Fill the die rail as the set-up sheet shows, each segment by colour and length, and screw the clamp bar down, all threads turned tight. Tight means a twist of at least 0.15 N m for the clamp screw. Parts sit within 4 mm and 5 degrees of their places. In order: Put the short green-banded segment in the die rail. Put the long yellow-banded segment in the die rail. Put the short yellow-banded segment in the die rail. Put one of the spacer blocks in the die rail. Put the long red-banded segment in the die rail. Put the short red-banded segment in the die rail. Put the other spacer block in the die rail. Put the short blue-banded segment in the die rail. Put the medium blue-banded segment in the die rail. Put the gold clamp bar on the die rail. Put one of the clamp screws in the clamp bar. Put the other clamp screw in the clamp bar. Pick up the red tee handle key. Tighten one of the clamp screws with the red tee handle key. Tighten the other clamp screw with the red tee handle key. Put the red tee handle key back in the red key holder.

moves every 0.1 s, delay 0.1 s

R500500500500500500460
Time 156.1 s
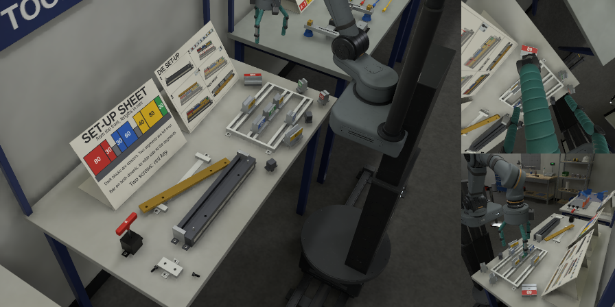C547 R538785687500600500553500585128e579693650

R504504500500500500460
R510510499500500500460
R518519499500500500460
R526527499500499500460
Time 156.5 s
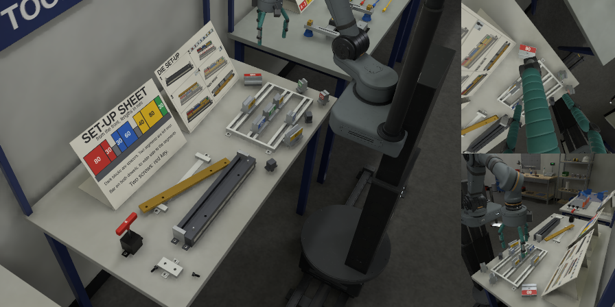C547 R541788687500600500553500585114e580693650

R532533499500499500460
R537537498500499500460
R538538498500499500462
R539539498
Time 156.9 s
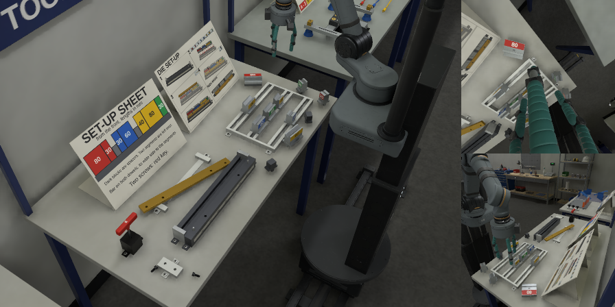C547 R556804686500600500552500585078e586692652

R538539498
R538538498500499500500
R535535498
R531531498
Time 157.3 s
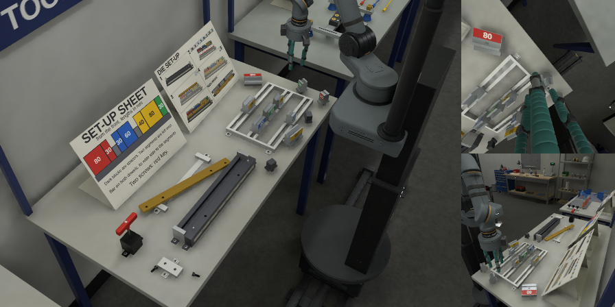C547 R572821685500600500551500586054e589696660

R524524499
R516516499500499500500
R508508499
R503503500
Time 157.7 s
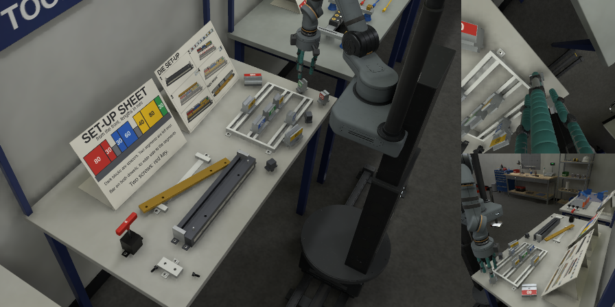C547 R582831684500600500550500586054e591701669

hold
hold
R499501500
R499509499501501500500
R499517498
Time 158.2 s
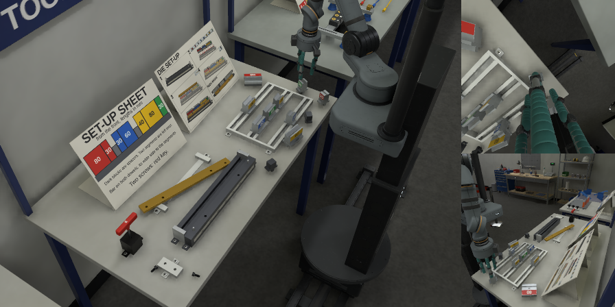C547 R582831684500600500550500586054e591701669

R499521498500501500500
R499520500
R500518500
R500515500
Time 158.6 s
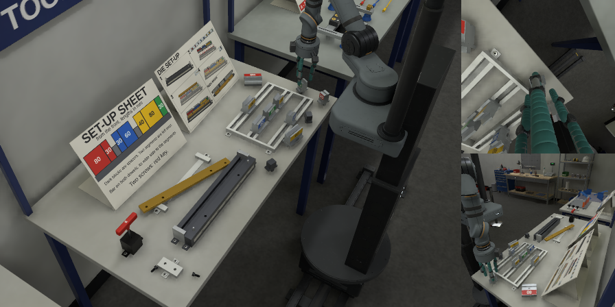C547 R581840684500600500551500586054e587708674

R500508500
Re503502498
R500500499
R500500499500500500472
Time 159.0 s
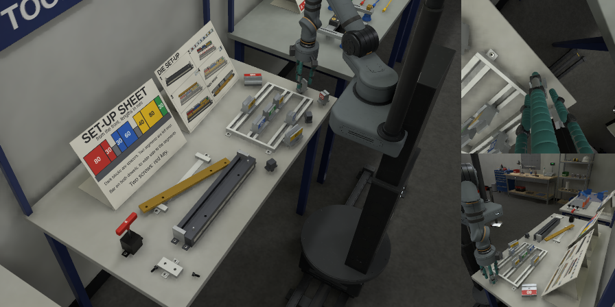C547 R581844684500600500552500586054e586712677

hold
hold
hold
hold
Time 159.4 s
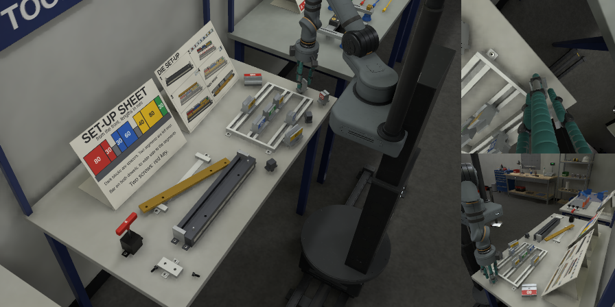C547 R581844684500600500552500586041e586712677

hold
hold
hold
hold
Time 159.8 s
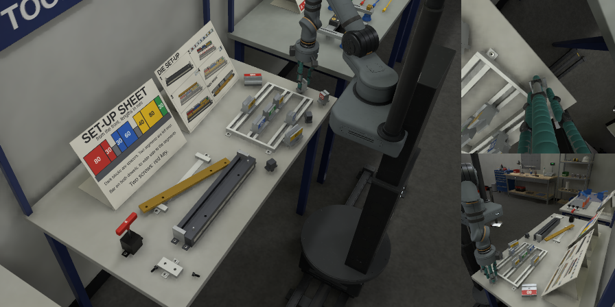C547 R581844684500600500552500586036e586712677

hold
R500489501
R500476501
R500460499
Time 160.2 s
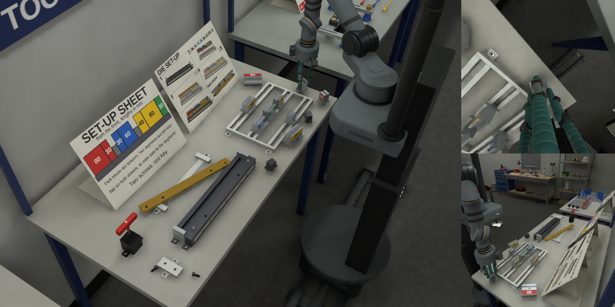C547 R581842684500600500551500586036e586710676

R498450495500498500500
R489456480500491500500
R478469465500483500500
R470485453500478499500
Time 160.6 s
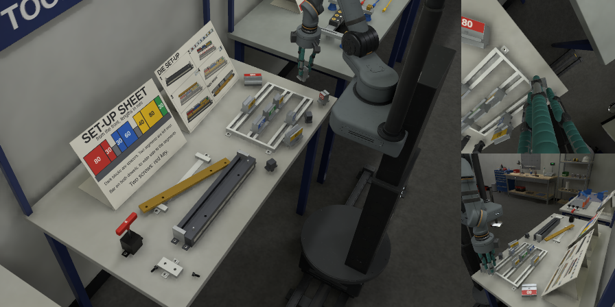C547 R580824680499600500546500589036e593695662

R467495447500475499500
R467500445499474500500e475498469
R467500446499474500500e481500469
R468500446499474500500e484502468
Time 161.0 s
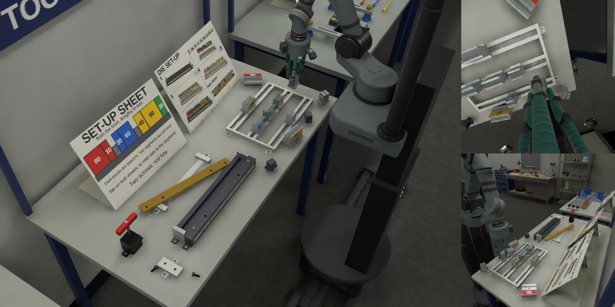C547 R567820662500600501517499599036e583691646

R468499445498474501500e487505469
R467499444498474501500e487506469
R467500445499474500500e483507468
R467500445499474500500
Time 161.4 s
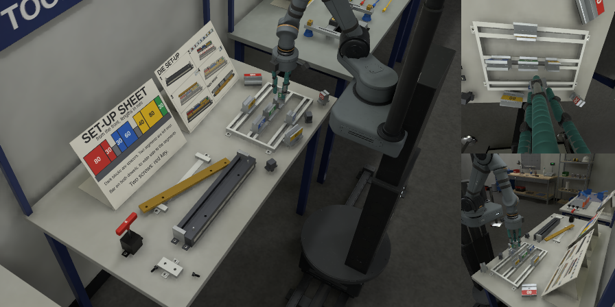C547 R553820638500600501477499597036e575693631

R466500445499474501500
R466499445499474501500
R466499445499474500500
R466499446499474501500
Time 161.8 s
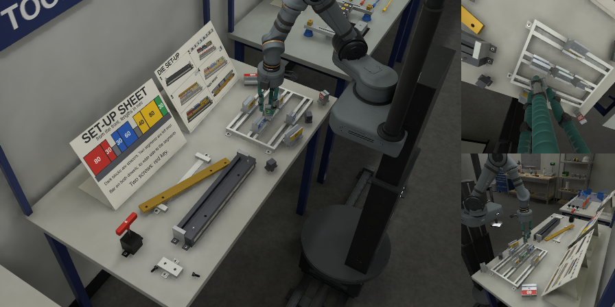C547 R536821611500600501437500578036e565696615

R467500446499474501500
R468500446500474501500
R467499446500474501500
R467499446499474501500
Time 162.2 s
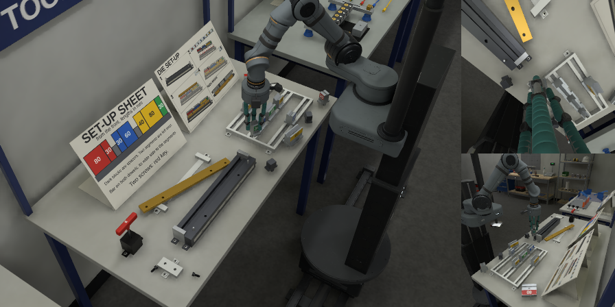C547 R521821587501600500412500547036e555700600

R469502450499475501500
R478510465500480501500
R489518482500485501500
R498518498499491502500
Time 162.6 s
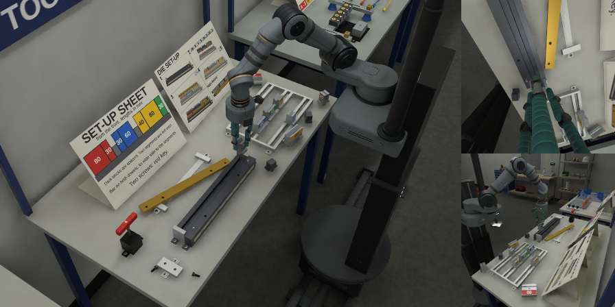C547 R508823567501600501401501512036e546708585

R503513507
R504506507
R502501502
hold
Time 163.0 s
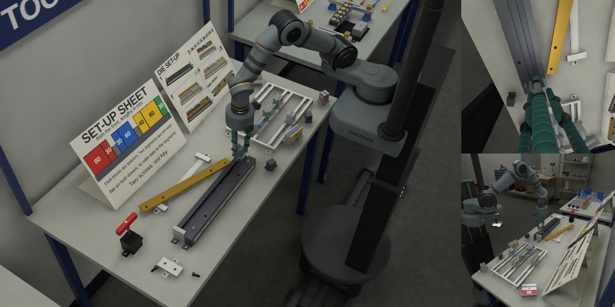C547 R508830567499600499400499504036e544712585

hold
R501505504
R501511507
R501512505
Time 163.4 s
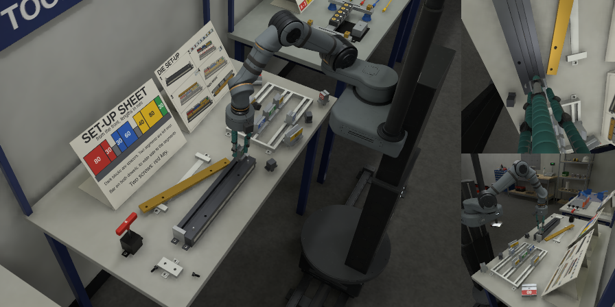C547 R509831567499600500400499504036e544712584

R501509501
R501508500
R500508501500500500500
R502505504
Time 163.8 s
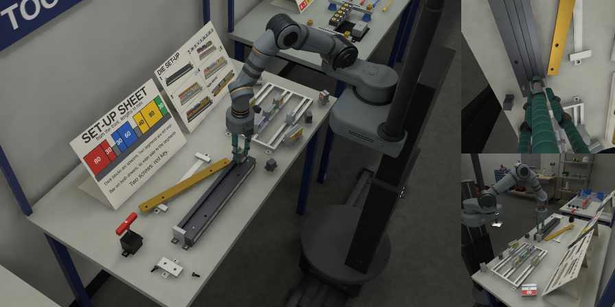C547 R509836568500600500400500504036e542715584

R503501505
hold
R501499502
hold
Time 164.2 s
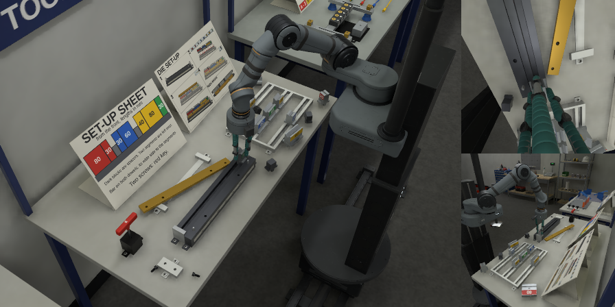C547 R510837569500600499400500504036e541716585

hold
R501501502501500500511
hold
hold
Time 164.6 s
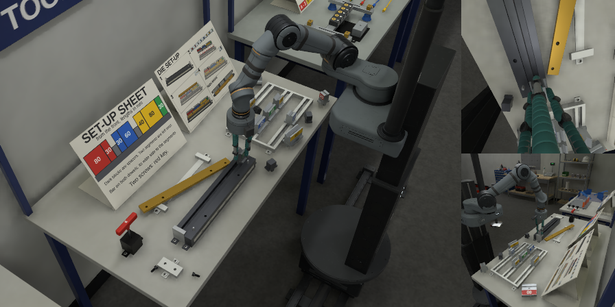C547 R510838570500600499400500504037e541716585

hold
hold
hold
hold
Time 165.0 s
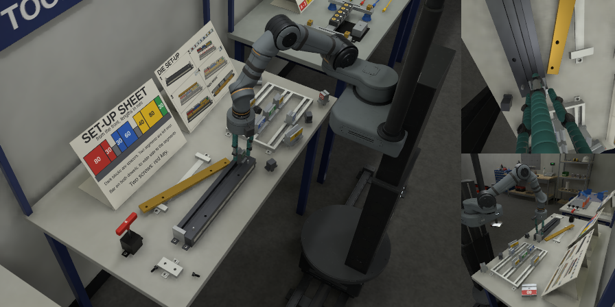C547 R510838570500600500400500504047e541716585

hold
R500490500
R501480500
R504471502500502500500
R509468506500504500515
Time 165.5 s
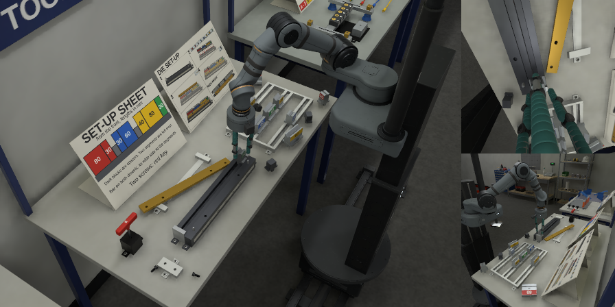C547 R510833570500600500400500504047e543713586

R523478516500509499500
R537492526500514499500
R544502531500517500500
R546506532500518500500
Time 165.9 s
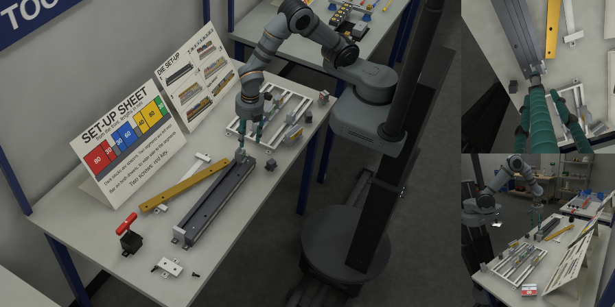C547 R520824576499600500402500517062e552703592

R547508532500518499500
R547508531500518499500
R547508532500518499500e521497519
R546508532500517498500
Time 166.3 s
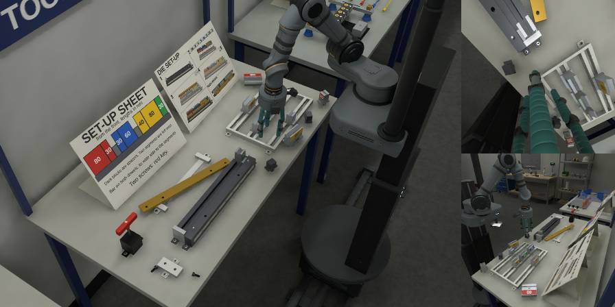C547 R540827590498600500410499544062e562699600

R542507529500516499500
R535506524500514499500
R526504517500510499500
R516503510500506499500
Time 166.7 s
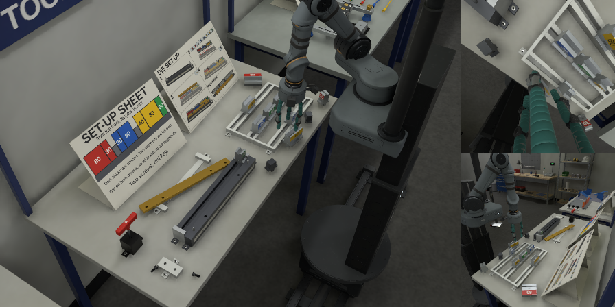C547 R559830603499600500424499564062e569698607

R508502505
hold
R500500500
hold
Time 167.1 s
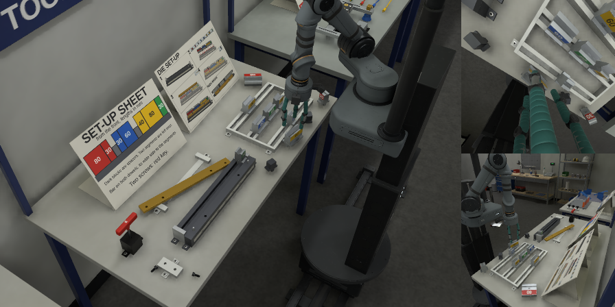C547 R563831606499600500427500568062e571699609

hold
R500509500500501500500
R500518499
R500521499500500499500
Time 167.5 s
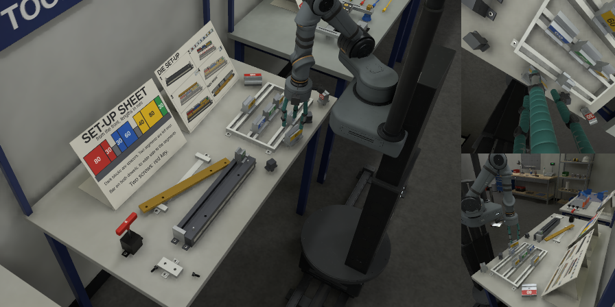C547 R563833606499600500428500569062e570700608

R500520499
R501518500
R501515500
R500508500
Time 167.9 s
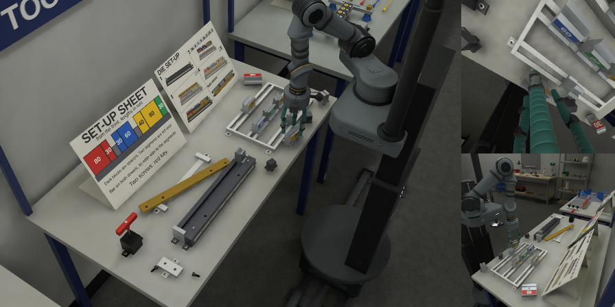C547 R563842605501600500428501569062e563709605

Re537505513
R500500500e538503514
R500500500500500500472e538502513
Re538503513
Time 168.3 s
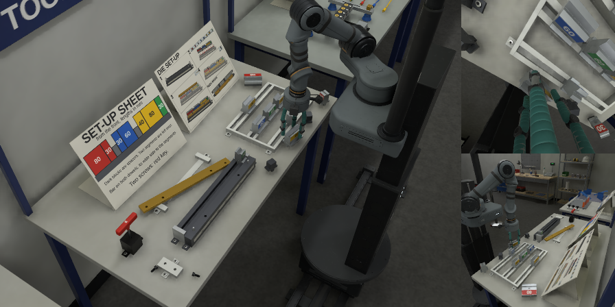C547 R563844605500600500428500569062e562711605

hold
R503498500
hold
hold
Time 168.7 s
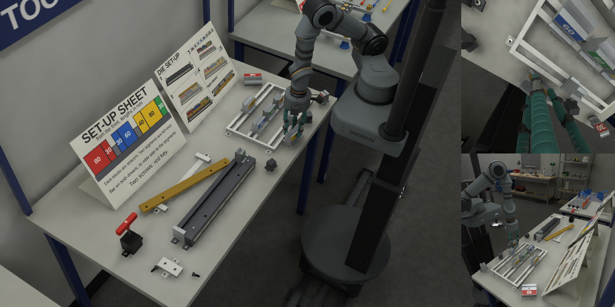C547 R564844606500600500428500569045e572712608

R498501499500500500500
hold
hold
hold
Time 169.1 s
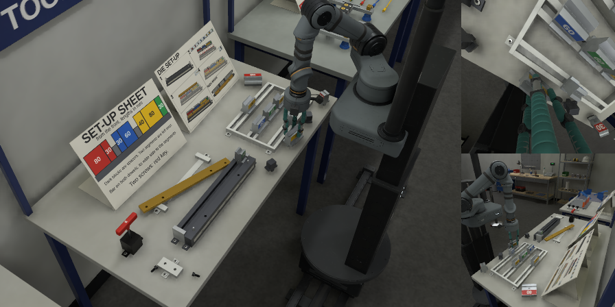C547 R564844606501600500428500569044e571712608

R498491499e510493503
R498479499e521483507
R500463500e527470511
R500449498
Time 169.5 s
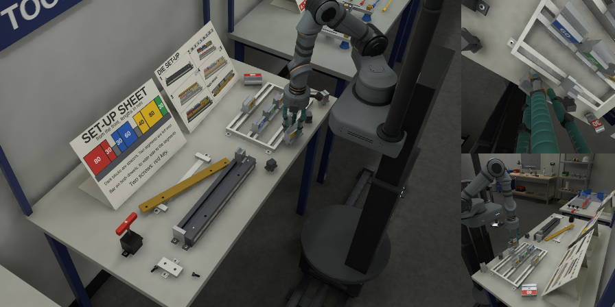C547 R563838606501600501427500569044e575709610

R493446493
R484453487500499500500
R470470476500497500500
R459487467500496501500
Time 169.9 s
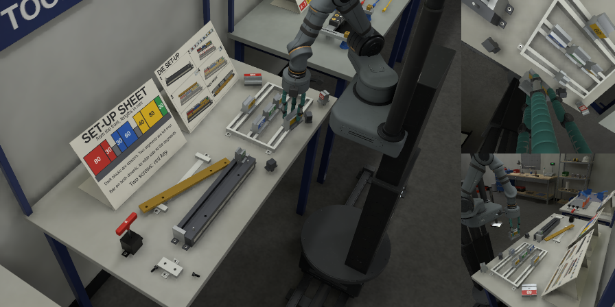C547 R559817602501600501427500568044e587694614

R454497462500496501500
R453498461499496501500
R454497462499496501500
R455497463499496502500
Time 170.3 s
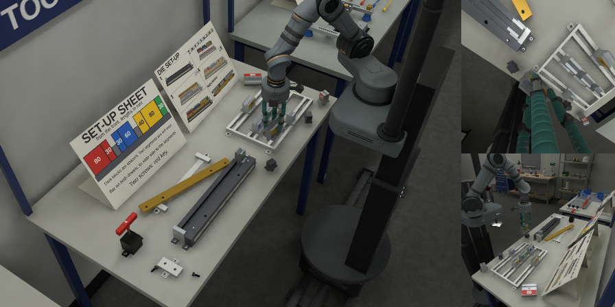C547 R538817586502600501423501563044e574698605

R455498463499497502500
R455498463499496501500
R454497462499496501500
R454498463500496502500
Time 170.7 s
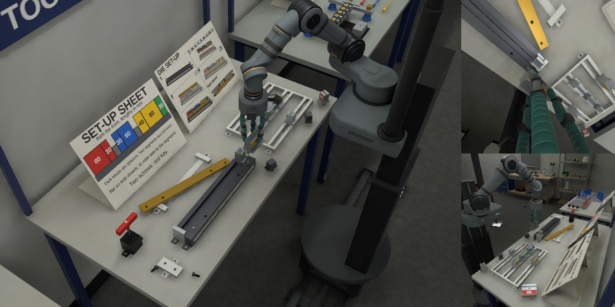C547 R518817569502600501419502559044e559706594

R457502466500496502500
R463508471499496502500
R477517486
R491522501499499502500
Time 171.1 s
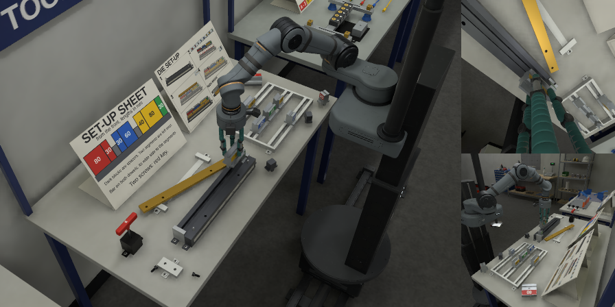C547 R500821556502600501416501554044e545716582

R502519509
R505511509
R504504505
hold
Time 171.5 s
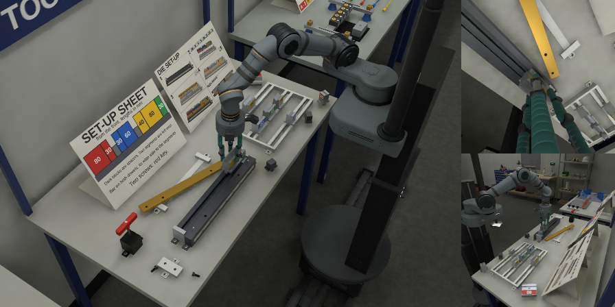C547 R500830559500600501416500554044e542721582

hold
hold
hold
hold
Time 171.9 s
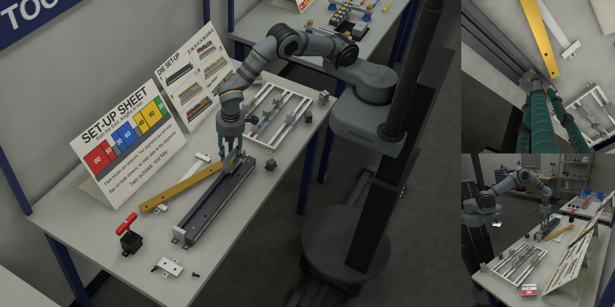C547 R501830558500600501416500554044e542721582

hold
R501496501
hold
hold
hold
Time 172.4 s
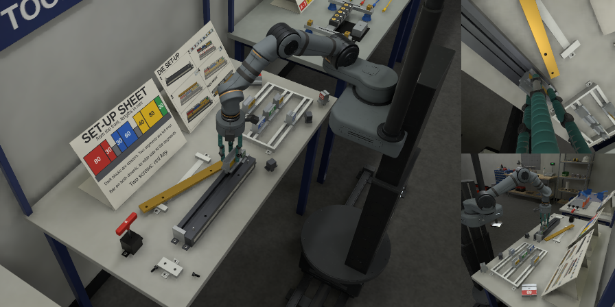C547 R501830559500600501416500554044e542721582

R501503501500500499500
R501509502
R501509501
R500506501
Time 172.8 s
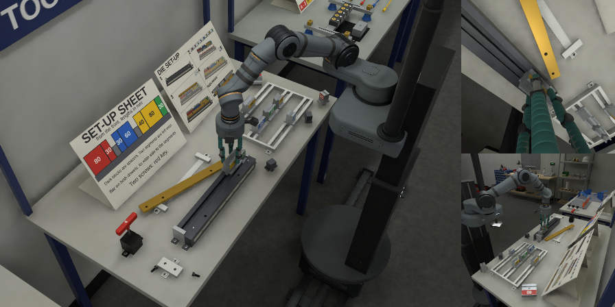C547 R501833559501600501416500554044e541723582

R501505501
R502505502
R503503503
R503499504
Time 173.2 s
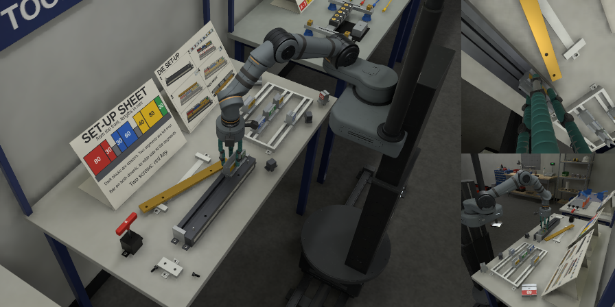C547 R501837560501600501416500554044e540725581

hold
R502497502
hold
hold
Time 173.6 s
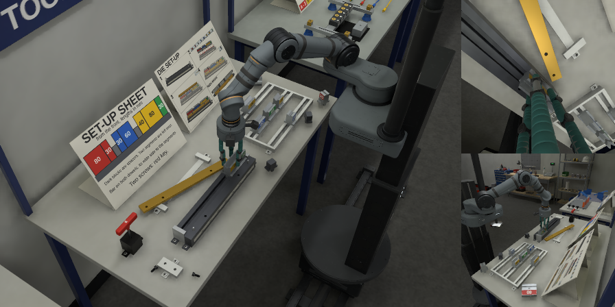C547 R501837560501600500416500553044e541725582

R501496501500500500500
hold
hold
hold
R501496500
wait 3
R501499500500500500511
hold
R501500501
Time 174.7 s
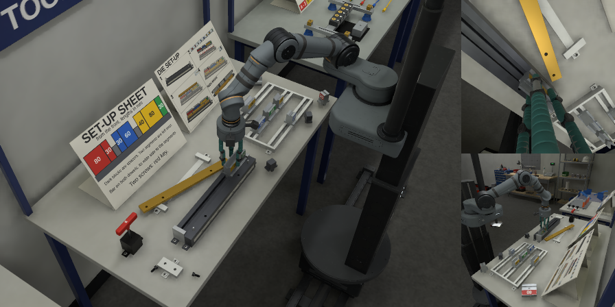C547 R501837560500600501416500554046e541725582

hold
hold
hold
hold
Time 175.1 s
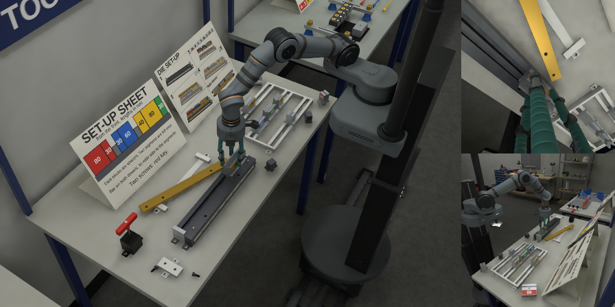C547 R501837560500600501416500554055e541725582

R501491501
R502480502500500499497
R503470505
R506466511500498500500
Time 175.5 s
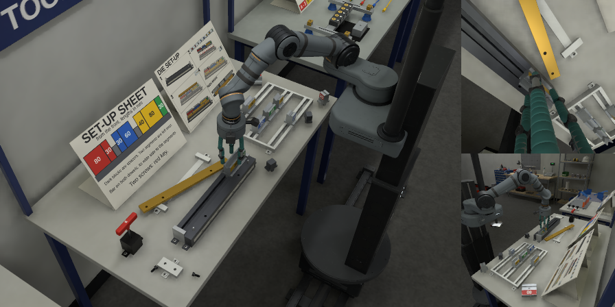C547 R502833561501600500416501553055e542723583

R514476527500495500500
R522490543501494500500
R526499550500493499500
R528503551500492499500
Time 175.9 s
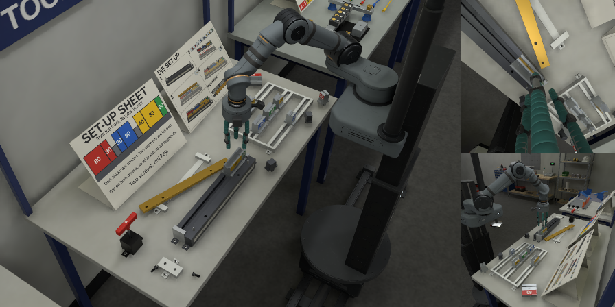C547 R508823572500600501412500548052e549712592

R528504551500491499500
R527504551500492499500
R527504552500492499500
R528504552501492500500
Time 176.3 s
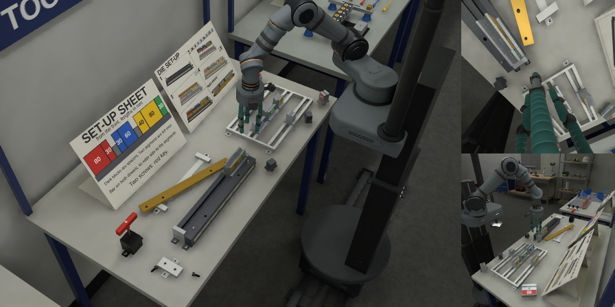C547 R520824594500600500407500537052e557707607

R528504552501492500500
R527504551500492499500
R527504552500492499500e520498534
R527504552501492500500
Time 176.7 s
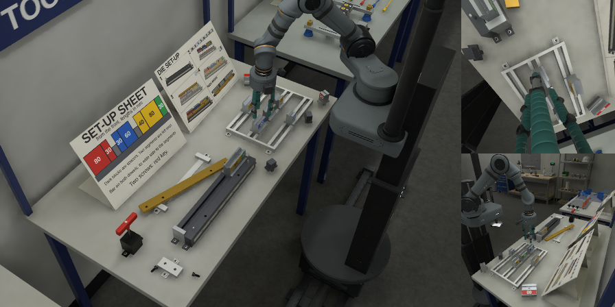C547 R532826617500600500403500524052e565704621

R528503552501492500500
R528503551500492499500
R524504546500493499500
R520504540501494500500
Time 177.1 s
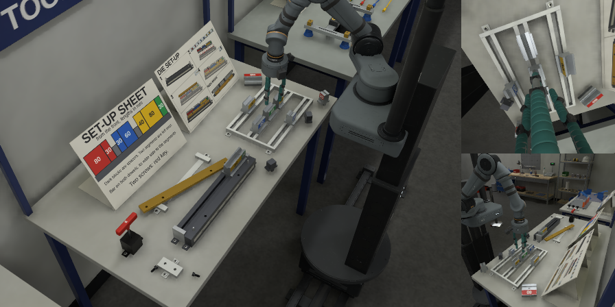C547 R545828640500600500401500512052e574703636

R515502529501495500500
R510501518
R504501508501499500500
R501500502
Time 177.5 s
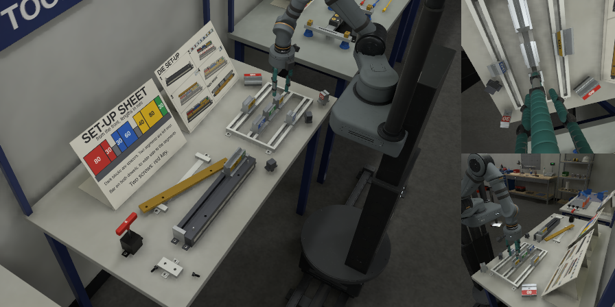C547 R552829654500600500400500505052e579703645

hold
hold
R500500500
hold
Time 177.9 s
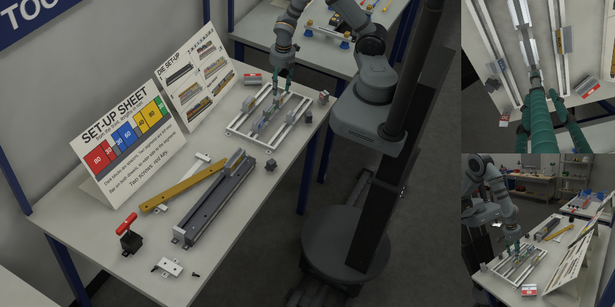C547 R552829654500600500400500504052e580703645

R499501500
hold
hold
hold
R501509499
